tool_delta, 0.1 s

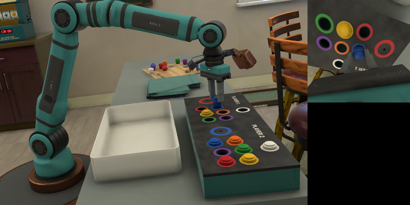R 178 387 1129, 0 100 0, -49 0 87, 33. Base. Camera 1238, -4 32 95, 99 12 0

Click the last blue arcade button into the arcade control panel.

R500500518500500500467 B500500500
